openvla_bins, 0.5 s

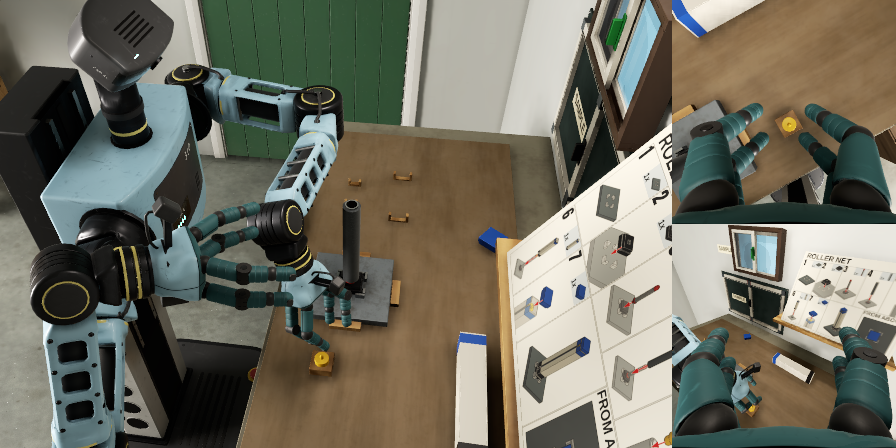R -85 34 737, 91 -13 39, 39 56 -73, 112, tips 19 -66 131, 19 66 131, -19 66 131, -19 -66 131. L -15 178 1045, 35 82 46, -61 57 -55, 43, tips 18 29 131, 19 -30 131, -19 -25 131, -19 25 131. Base. Camera 993, -1 -70 -71

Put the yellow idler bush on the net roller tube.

128 128 128 128 128 128 255 128 128 128 128 128 128 128 128 128 128 128 128 121 146 143 127 129 130 100 128 128 128 128 128 128 128 128 128 128 128 128 128 128 128
